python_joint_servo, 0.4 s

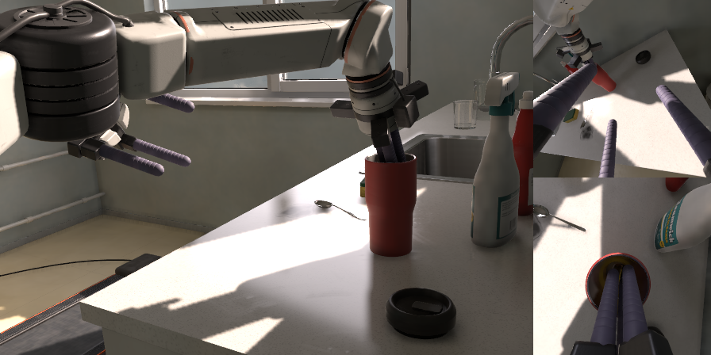R joints 102 -9 -74 36 102 -78 125, 911 -367 130, 44 -6 -90, 68 -63 38, 9. L joints 90 34 93 96 108 29 -57, 682 -123 205, 28 -90 -33, -92 -16 -36, 100. Torso joints 712. Camera 117 -642 350, 81 53 -26, 53 -85 -6
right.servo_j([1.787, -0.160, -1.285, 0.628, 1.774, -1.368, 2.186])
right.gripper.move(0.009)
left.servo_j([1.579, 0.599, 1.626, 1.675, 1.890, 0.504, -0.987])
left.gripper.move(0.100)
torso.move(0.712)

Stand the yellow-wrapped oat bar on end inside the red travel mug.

right.servo_j([1.786, -0.159, -1.285, 0.626, 1.774, -1.368, 2.187])
right.gripper.move(0.025)
